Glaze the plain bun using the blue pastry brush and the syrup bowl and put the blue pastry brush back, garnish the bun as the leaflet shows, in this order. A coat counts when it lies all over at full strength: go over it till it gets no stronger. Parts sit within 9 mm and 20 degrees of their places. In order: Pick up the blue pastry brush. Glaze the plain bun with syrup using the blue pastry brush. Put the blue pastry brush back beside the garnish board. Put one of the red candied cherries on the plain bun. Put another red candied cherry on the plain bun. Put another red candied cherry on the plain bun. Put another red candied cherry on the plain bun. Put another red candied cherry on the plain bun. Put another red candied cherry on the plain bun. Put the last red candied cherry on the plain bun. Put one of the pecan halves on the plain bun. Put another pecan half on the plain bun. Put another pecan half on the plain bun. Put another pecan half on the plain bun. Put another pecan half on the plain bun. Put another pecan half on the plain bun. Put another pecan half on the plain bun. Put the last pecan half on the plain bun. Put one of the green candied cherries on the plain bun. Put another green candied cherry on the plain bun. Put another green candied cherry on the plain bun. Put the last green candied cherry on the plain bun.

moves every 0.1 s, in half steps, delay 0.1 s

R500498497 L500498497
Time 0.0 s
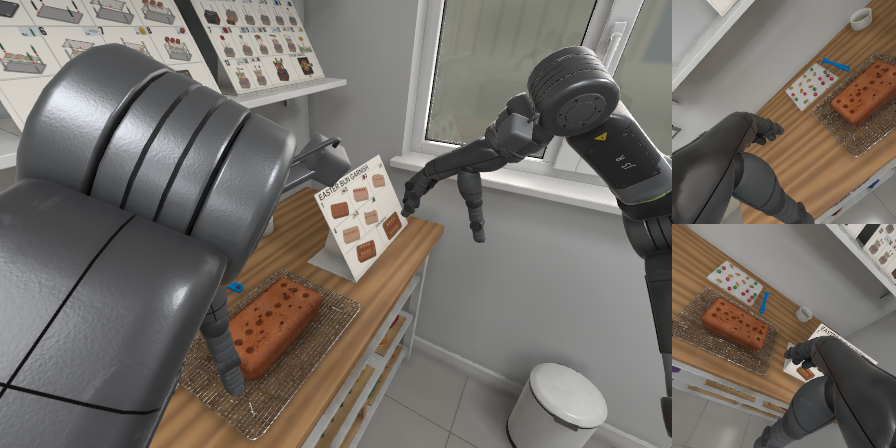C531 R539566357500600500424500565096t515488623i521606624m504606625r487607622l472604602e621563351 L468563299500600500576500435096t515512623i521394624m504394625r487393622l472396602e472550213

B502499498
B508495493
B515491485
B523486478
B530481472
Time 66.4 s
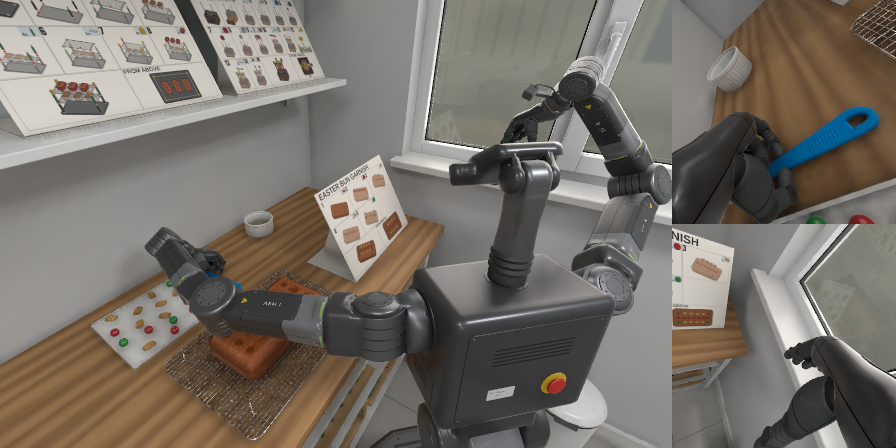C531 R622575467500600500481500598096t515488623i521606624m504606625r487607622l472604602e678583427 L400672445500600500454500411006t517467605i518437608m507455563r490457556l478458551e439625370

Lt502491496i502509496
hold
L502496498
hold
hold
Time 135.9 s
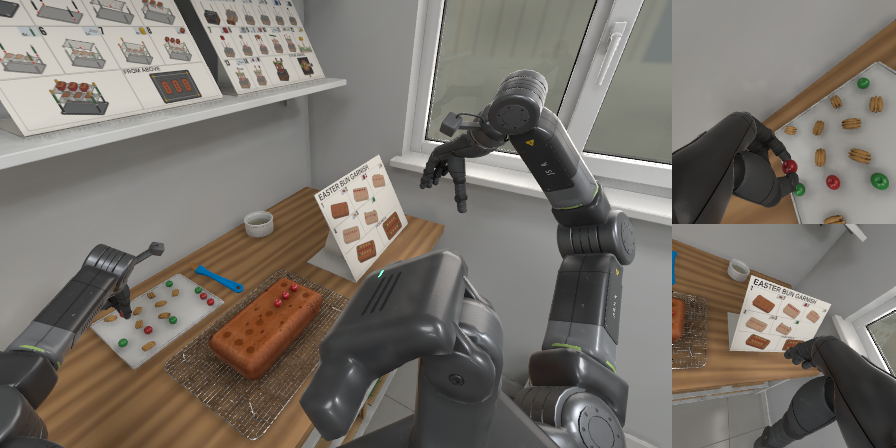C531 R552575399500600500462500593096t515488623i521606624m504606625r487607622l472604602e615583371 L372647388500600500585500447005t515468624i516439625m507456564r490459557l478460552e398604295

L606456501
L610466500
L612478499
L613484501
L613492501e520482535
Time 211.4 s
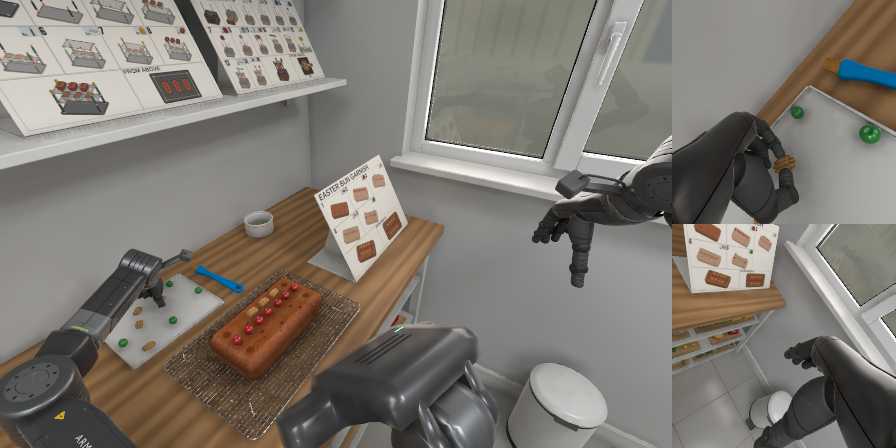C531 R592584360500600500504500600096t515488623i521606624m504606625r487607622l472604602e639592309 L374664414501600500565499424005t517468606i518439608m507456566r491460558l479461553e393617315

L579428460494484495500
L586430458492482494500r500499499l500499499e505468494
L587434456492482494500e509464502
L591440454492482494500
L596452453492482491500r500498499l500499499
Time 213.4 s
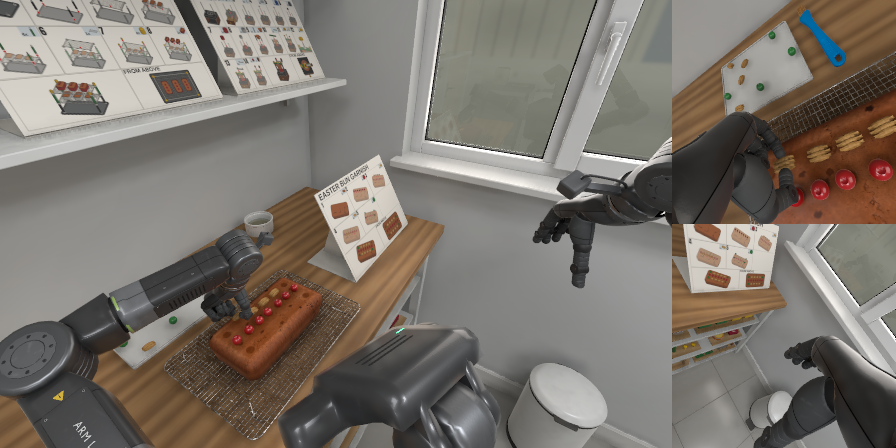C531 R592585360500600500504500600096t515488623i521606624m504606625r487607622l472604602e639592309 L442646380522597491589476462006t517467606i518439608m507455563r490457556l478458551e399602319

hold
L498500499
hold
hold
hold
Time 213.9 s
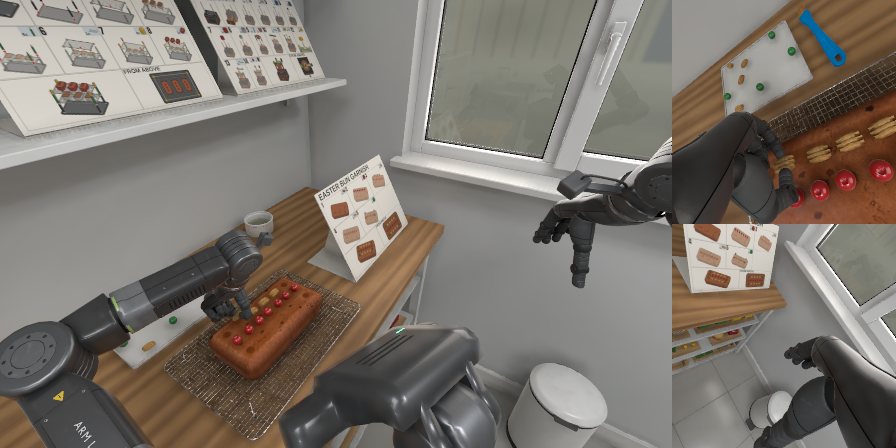C531 R592585360500600500504500600096t515488623i521606624m504606625r487607622l472604602e639592309 L442646380522597491589476462006t517467606i518439608m507455563r490457556l478458551e399602319

L500508497500496500500
L503516497500492500500
L503516497t501497499i501506497
L503510497
L500504497
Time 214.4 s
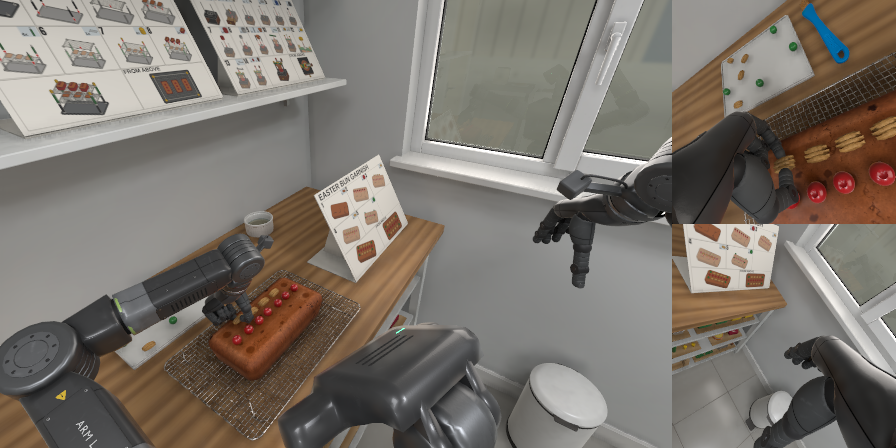C531 R592585360500600500504500600096t515488623i521606624m504606625r487607622l472604602e639592309 L442649380523597491591476465006t518467606i518439608m507455563r490457556l478458551e399603319

hold
hold
hold
Lt500498500i501503499
Lt499500500i500501500
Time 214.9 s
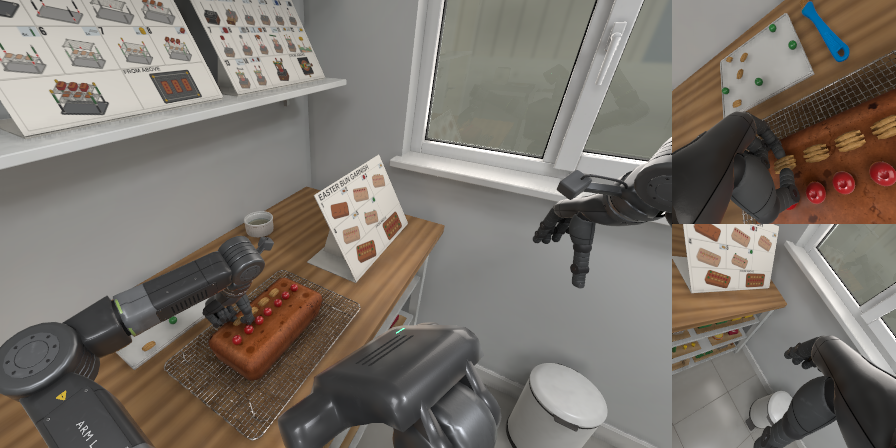C531 R592585360500600500504500600096t515488623i521606624m504606625r487607622l472604602e639592309 L442650380523597492591476465006t518468606i518439607m507455563r490457556l478458551e399603319

Lt500501500i500499500
Lt500502500i499498500
Lt500503499i499497499
Lt500503500i500497500
Lt499505500i499495500m500501504r500502504l500501503
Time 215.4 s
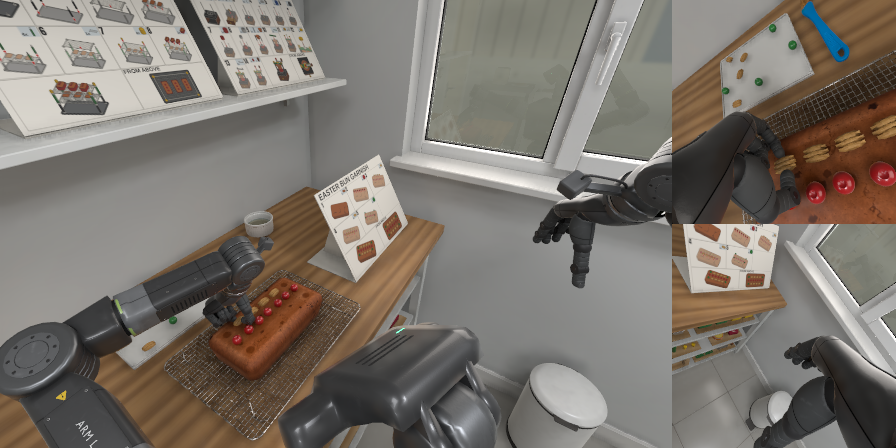C531 R592585360500600500504500600096t515488623i521606624m504606625r487607622l472604602e639592309 L442650380523597492591476465009t518470607i518437608m507455563r490457556l478458551e399603319

Lm500501506
Lt499502500m500500506r500502507l501502506
Li500499500m500500506l501501503
L501490498m500500505
L501474498m500501504r500500502l500500502
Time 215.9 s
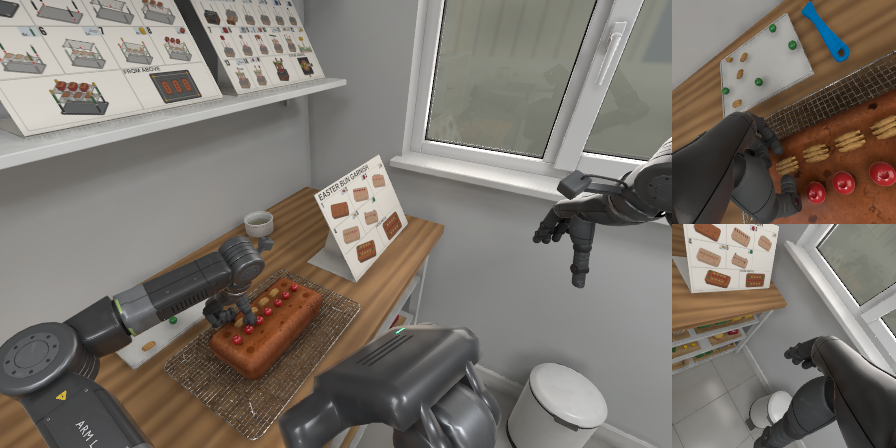C531 R592585360500600500504500600096t515488623i521606624m504606625r487607622l472604602e639592309 L442650380523597492591476465016t517475606i517432608m507456570r490459562l479461556e399603319

L487450502499496502500r500500502l500500503
L464432509500492503500r500500502l500500502e505470488
L438438518503486505500m500500501r500500502l500500502e500474484
L413464525503482508500e496492489
L395490531502478510500e492508494
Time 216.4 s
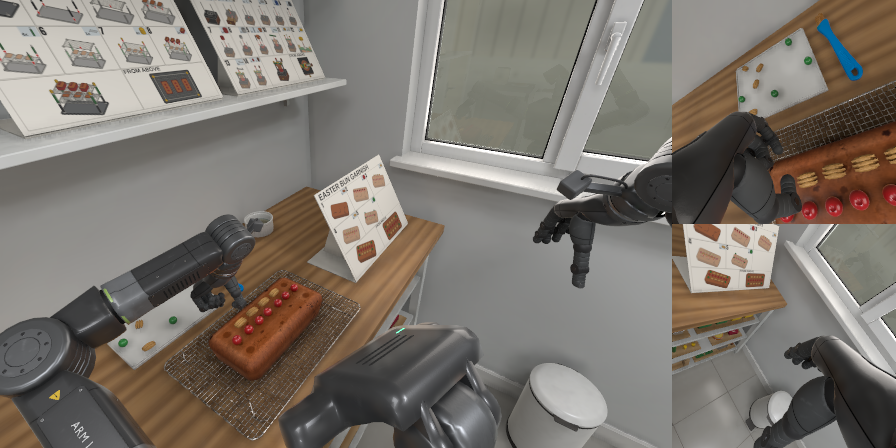C531 R592584360500600500504500600096t515488623i521606624m504606625r487607622l472604602e639592309 L435638383521597493593478470015t517475606i517432608m507457574r490459565l478461559e399598317

L388500533502476510500e493512496
L391502533502476510500e497506500
L392506534501476511500
L393512533501476511500
L396524532502478510500
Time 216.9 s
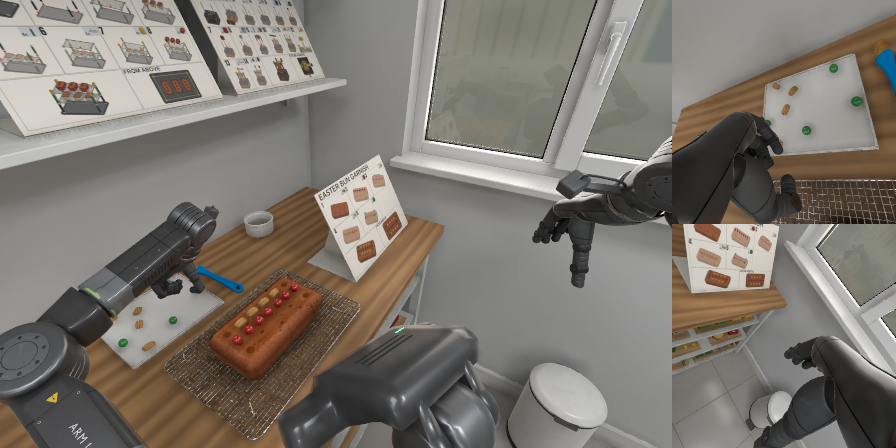C531 R592584360500600500504500600096t515488623i521606624m504606625r487607622l472604602e639592309 L406638392514599498598485490015t517475606i517432608m507457574r490459566l478461560e398600317

L399536532502478510500
L402546532501478511500e517514530
L406554530501480511500
L409558530501482511500
L416562528499482510500
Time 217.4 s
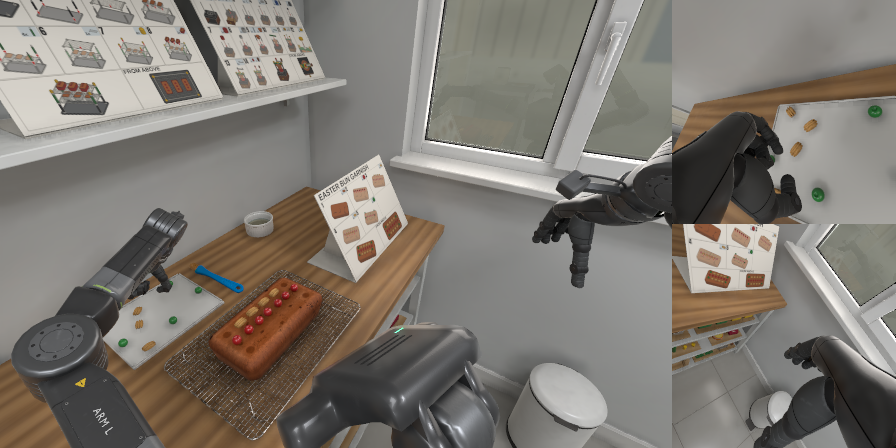C531 R592585360500600500504500600096t515488623i521606624m504606625r487607622l472604602e639592309 L377649401506600500599494512015t517475606i517432608m507457574r490459566l478461560e403606326

L425560526501484508500
L439558522502486507500
L463550513500492506500
L485538505502496504500
L496518502
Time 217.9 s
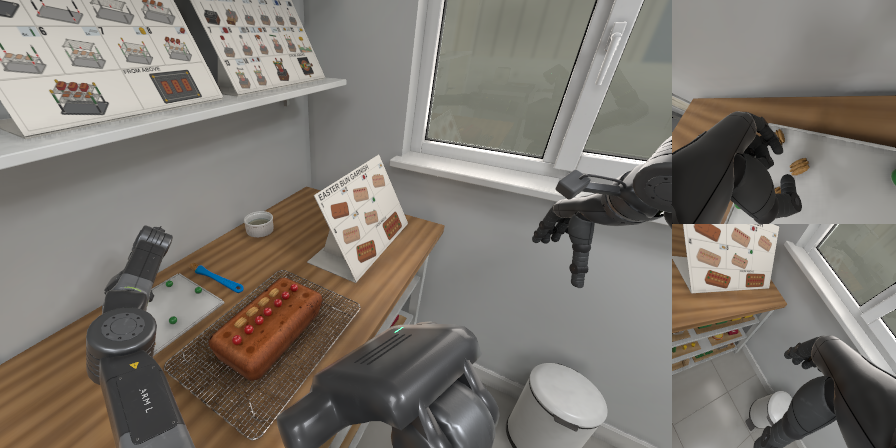C531 R592585360500600500504500600096t515488623i521606624m504606625r487607622l472604602e639592309 L361663407501600499597499523015t517475606i517432608m507457574r490459566l478461560e411615337

hold
hold
L504498498
hold
hold
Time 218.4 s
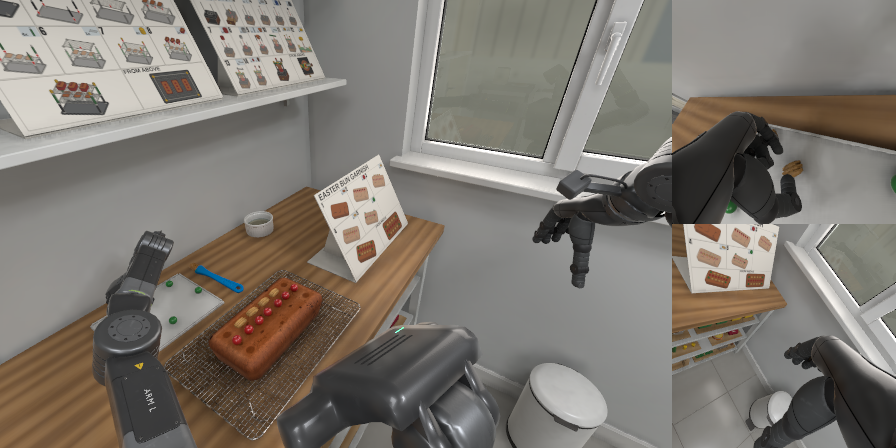C531 R592584360500600500504500600096t515488623i521606624m504606625r487607622l472604602e639592309 L360666407500600500597500523015t517475606i517432608m507457574r490459566l478461560e411617337

hold
hold
hold
L503496497
hold
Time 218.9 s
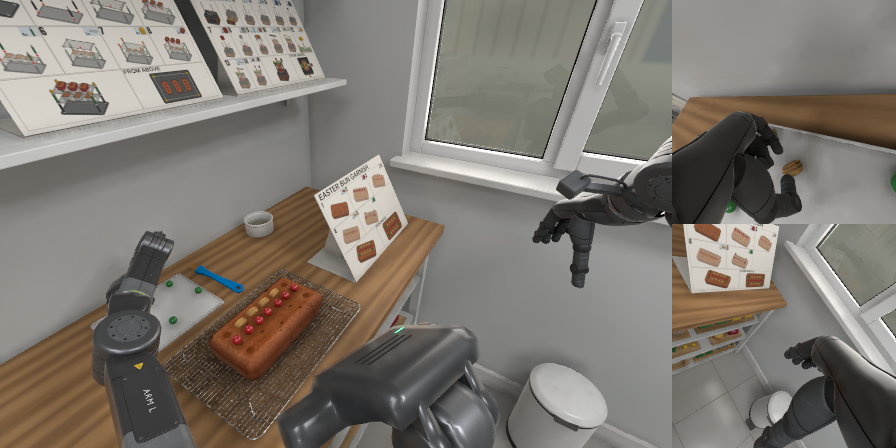C531 R592584360500600500504500600096t515488623i521606624m504606625r487607622l472604602e639592309 L361666407500600500597500523015t517475606i517432608m507457574r490459566l478461560e411617337

hold
L503512497500494500500
L503526497499490502500
L501528498
L501518498500496500500
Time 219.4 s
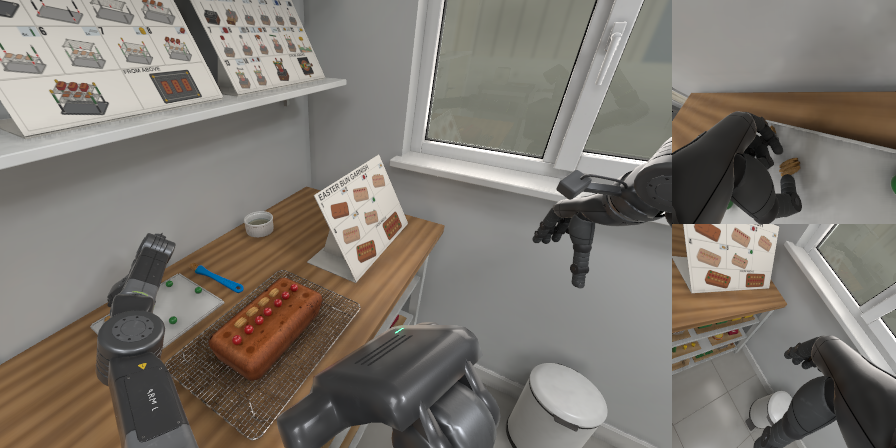C531 R592584360500600500504500600096t515488623i521606624m504606625r487607622l472604602e639592309 L361669407500600500596500527015t517475606i517432608m507457574r490459566l478461560e413619339

L503508497
L503502497
hold
hold
Lt500495500i500504501
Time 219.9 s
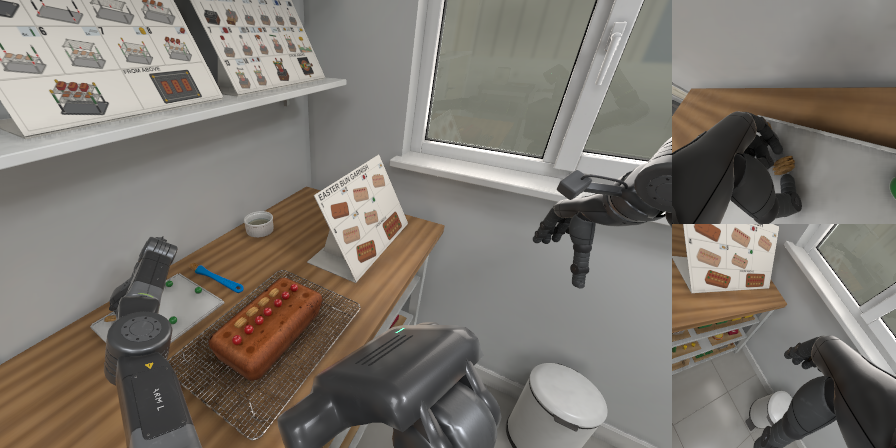C531 R592584360500600500504500600096t515488623i521606624m504606625r487607622l472604602e639592309 L361671407500600500596500529015t517474606i517432607m507457574r490459566l478461560e414620340

hold
Li500504501
Li501505500
hold
Lt500499500i500505500
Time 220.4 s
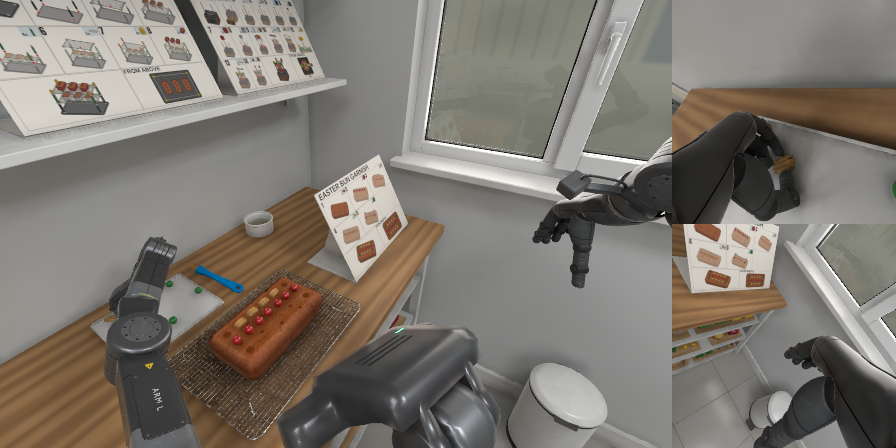C531 R592584360500600500504500600096t515488623i521606624m504606625r487607622l472604602e639592309 L360671407500600500596500529009t517470606i518435607m507457574r490459566l478461560e414620340

Lt500498500
Lt500501500i500501500
Lt501499499i501502499m500500498r500500498l501500498
Lt501498498i501504498m500500497r500500497
Lm500500497l501500497
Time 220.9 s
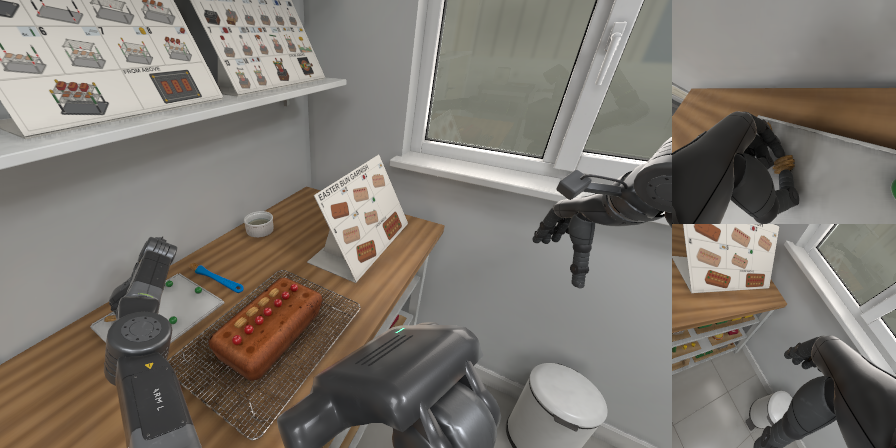C531 R592585360500600500504500600096t515488623i521606624m504606625r487607622l472604602e639592309 L360671407500600500596500529007t517469606i518438607m507457574r490459566l478461559e414620340

Lt500497499i500504499m500500497r500500497
L504494498m500500497r500500497l501500498
L504482498m500500497r500500497l500500498
L507460498500502500500t500497499i501505499m500500497r500500497l500500498
L517434496500504500500m500500497r500500497l500500498
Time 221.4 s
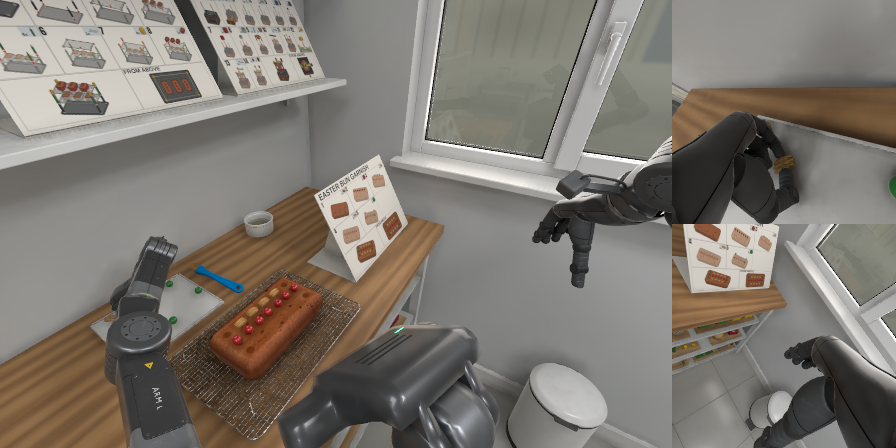C531 R592585360500600500504500600096t515488623i521606624m504606625r487607622l472604602e639592309 L361670407500600499596500529005t518468606i518439607m507457569r490460561l479461555e414620340

L538426493500508503500m500500497l500499498e480446475
L566430491498512506500t500496499m500500497r500499497l500499498
L584440488496514507500
L596442490498516509500
L599442492499518507500m500499499r499499499l500499499e494462479
